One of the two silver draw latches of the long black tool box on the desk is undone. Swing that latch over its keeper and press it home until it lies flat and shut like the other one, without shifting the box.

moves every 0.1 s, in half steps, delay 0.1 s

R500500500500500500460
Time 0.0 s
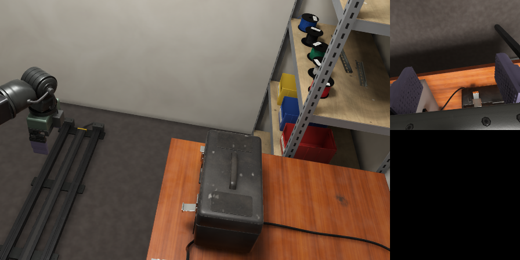C544 R428714448500600500510500599094e414666428

R510500498496496498460
R522500496492490494460
R538498493486482488500
R550496491482476486460
R558494490479474484460
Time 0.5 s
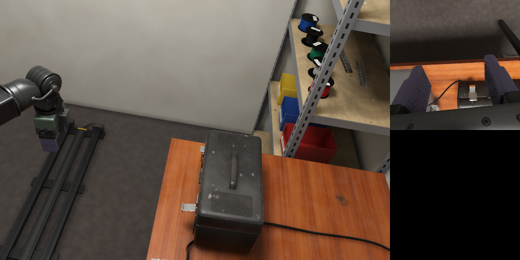C544 R435714447507599492500508600063e416666430

R558492490480474482460
R557490492480474482460
R557488492480474482500
R558486493480474482500
R558482493480474482500
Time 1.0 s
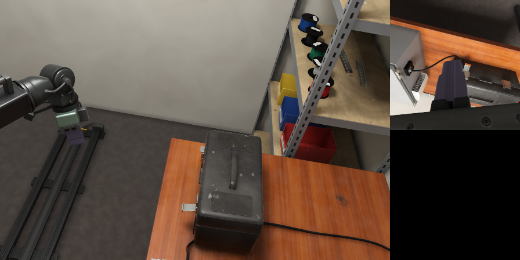C544 R451711445526594478478528594000e423666435

R559480491478472482500
R557480492478472482500
R557478492480474482500
R558476493480474482500
R558474493480474482500
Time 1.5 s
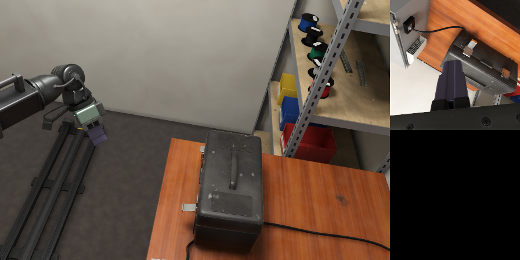C544 R467706442547583470462550578000e428666438

R557474494480474482500
R557472494480472482500
R557472494480472482500
R557470494481474481500
R557468494479474480500
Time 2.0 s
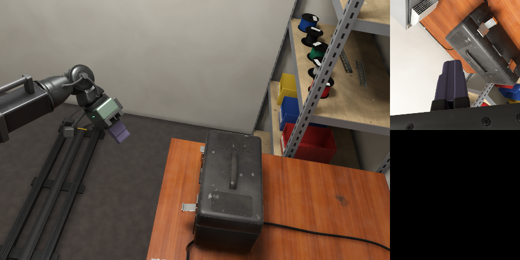C544 R483699441567568470454569555000e434665437

R556468496478472482500
R556468496480472482500
R556466496480474482500
R556466496480474482500
R556466496480472482500
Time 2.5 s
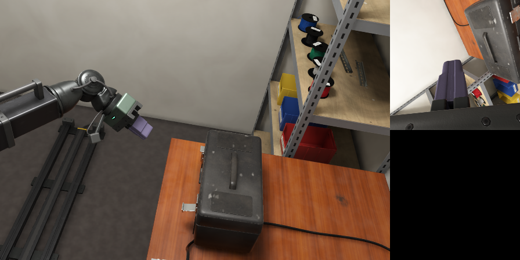C544 R499690439583550477456585528000e440666433

R555466495480472482500
R549470497483476484500
R539476498486480488500
R525484500491486491500
hold
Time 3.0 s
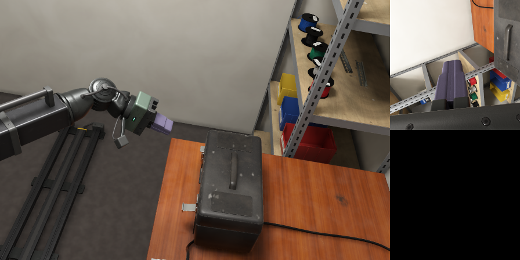C544 R512683439593536489465593504000e448666428

hold
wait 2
R500502500
R500506500
R500514500e500514500
R500522500e500522500
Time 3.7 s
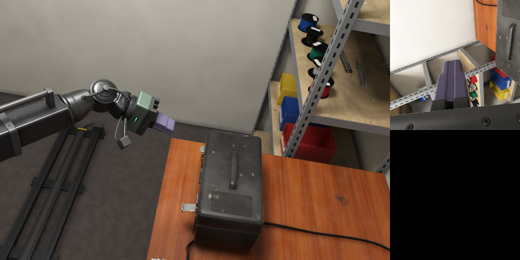C544 R513683438593535490466594504000e448666427

R500528500e500526500
R500534500e500532500
R500540500e500538500
R500546500e502542501
R500552500e502542501
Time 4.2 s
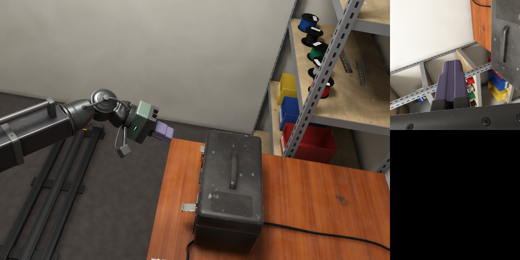C544 R513691438593534490466594504000e448674427

R500556500e504542502
R500554500e502542501
R500550500e502542501
R500550500e502542501
R500550500e502542501
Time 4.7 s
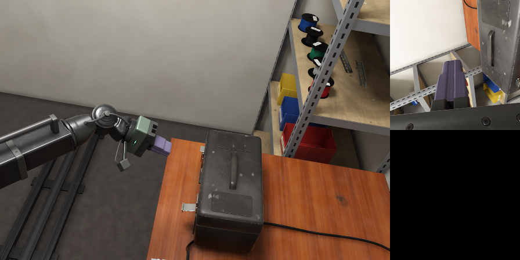C544 R513705438593536490464593504000e449687427

R500548500e502542501
R500548500e500542500
R500548500e502542501
R500550500e502542501
R500550500e502542501
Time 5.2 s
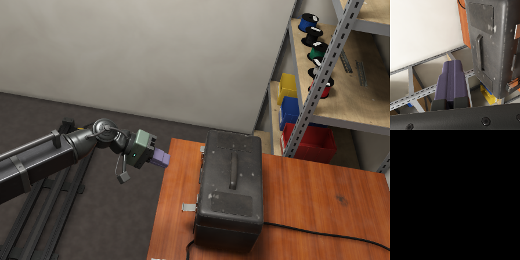C544 R513717438593536490464593504000e449700427

R500550500e502542501
R500550500e502542501
R500550500e502542501
R500552500e502542501
R500548500e500542500
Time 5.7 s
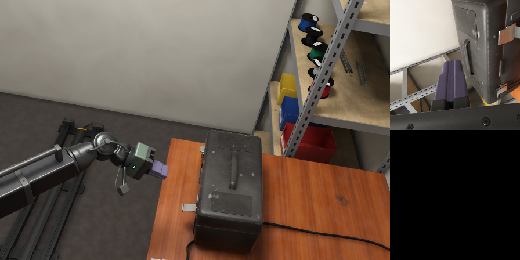C544 R513730438593536491464593504000e449712427

R500548500e500542500
R500550500e502542501
R500550500e502542501
R500548500e502542501
R500550500e502542501
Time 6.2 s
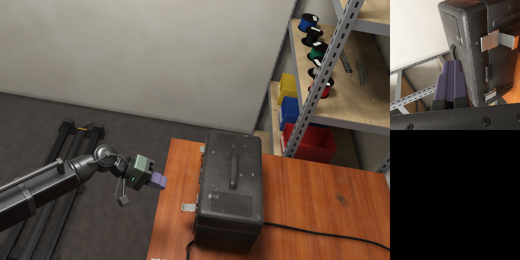C544 R513742438593536491464593504000e449725427

R500550500e502542501
R500550500e502542501
R500550500e502542501
R500550500e502542501
R500548500e501542503
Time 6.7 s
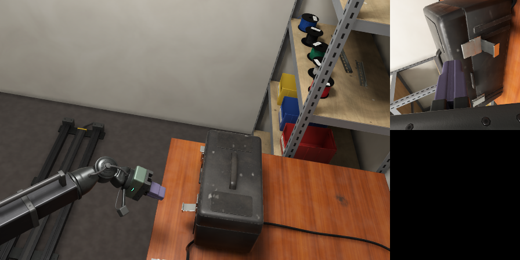C544 R513755438593536491464593504000e449737427

R500548500e501542503
R500550500e502542501
R500550500e502542501
R500548500e499542502
R500544500e499542502
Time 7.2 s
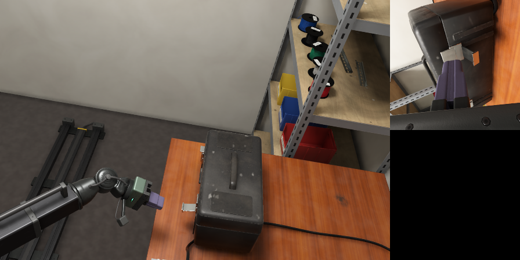C544 R513767438593536491464593504000e449750427

R500538500e499542502
R500530500e499534502
R500520500e499520502
R500512500e499510502
hold
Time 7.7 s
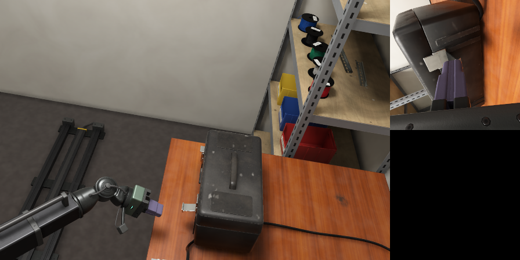C544 R513776438593534490466594504000e448760427

hold
R507514508500500509500
R516530517501502519500
R524536522502502522500
R530536525503500524500
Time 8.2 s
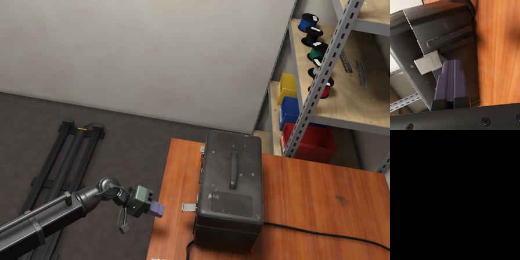C544 R514780440591541490459591504000e451760429

R536532526502500522500
R541526524501500519500
R547520518502500513500
R548512512502500508500
R540506506
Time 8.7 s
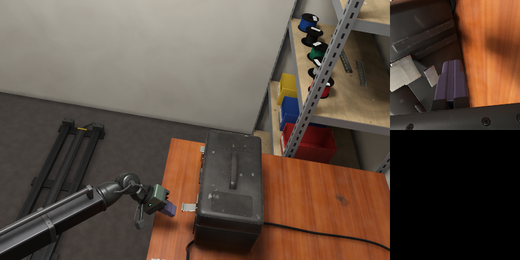C544 R525788447582557491444582506000e466760436

R529502502
R516500500
hold
hold
hold
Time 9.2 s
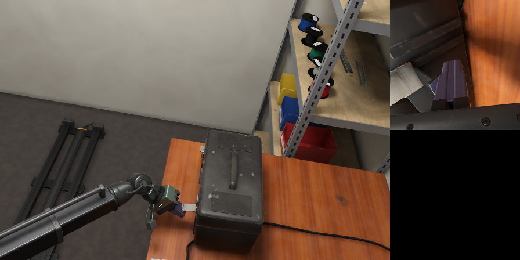C544 R532788447581558491442581507000e473760437

R499492502498500495500
R497484501498500487500
R495476502498498483500
R493470501497500480500
R495466502498500478500
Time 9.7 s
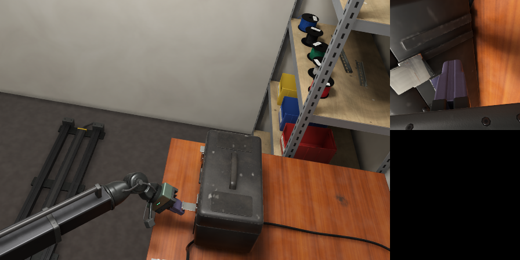C544 R531784448586550491451587505000e470760437

R499464502499500477500
R506462501497500476500
R511464501496500478500
R519468499497500480500
R523472499498500483500
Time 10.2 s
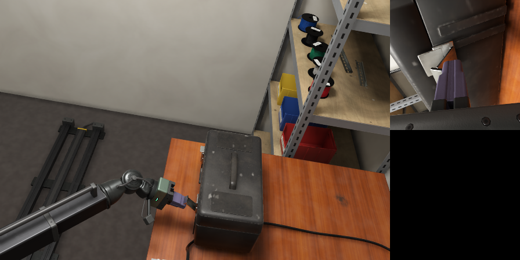C544 R532775448595530489470595502000e467760437

R523478499500500487500
R522484498500500491500
R517492498498500495500
R513496498499500497500
R510498498
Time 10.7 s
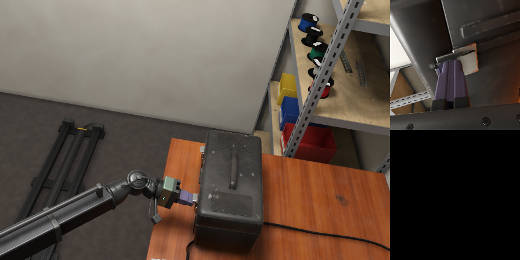C544 R538771448597521489479598502000e471760437

R510498498
hold
hold
R486502501
R465504502502500501538
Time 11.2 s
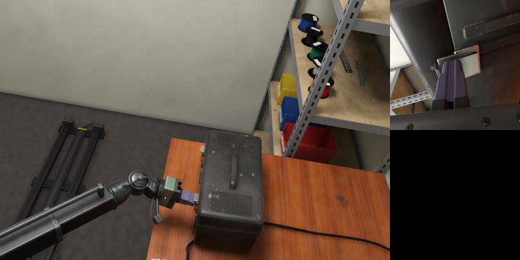C544 R539770447597521489479598502000e472760437

R445502500501500503500
R432504496499500502540
R422504488501500503540
R419506482501500503540
R425504478501500503540
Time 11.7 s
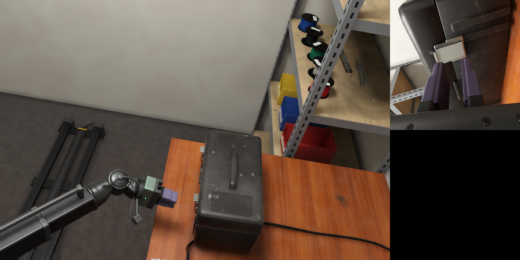C544 R521771446597523490477597502026e457760435

R437504478499500502540
R454504484499500502540
R470504488501500503532
R485502494
hold
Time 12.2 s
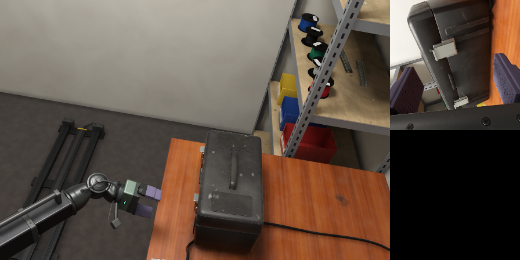C544 R507772441596525490476597502094e443760429

R500500500
hold
hold
hold
hold
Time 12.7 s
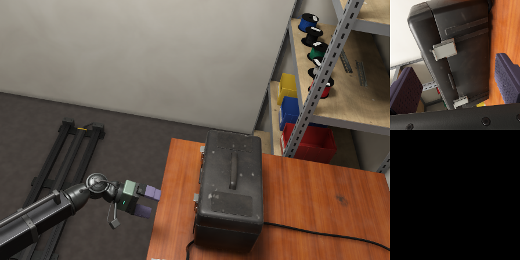C544 R507772441596525490475597502094e442760429

hold
hold
hold
